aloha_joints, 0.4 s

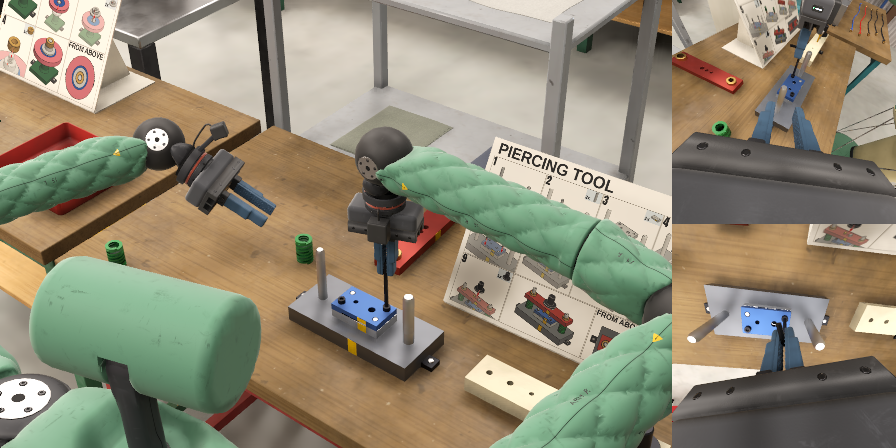R joints 98 23 -86 105 -81 95 72, 681 76 146, -1 -1 -100, 20 -98 1, 5. L joints 83 78 -74 119 -46 53 -49, 659 299 190, 18 -85 -50, -98 -20 0, 26. Torso joints 543. Camera -406 -551 1149, 67 45 -59, 52 -85 -4
[1.441, 1.366, -1.284, 2.076, -0.799, 0.922, -0.857, 0.23, 1.717, 0.393, -1.499, 1.833, -1.406, 1.664, 1.252, 0.05, 0.543]

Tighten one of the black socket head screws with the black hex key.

[1.441, 1.366, -1.284, 2.077, -0.799, 0.921, -0.856, 0.23, 1.725, 0.405, -1.509, 1.842, -1.403, 1.645, 1.557, 0.00, 0.543]
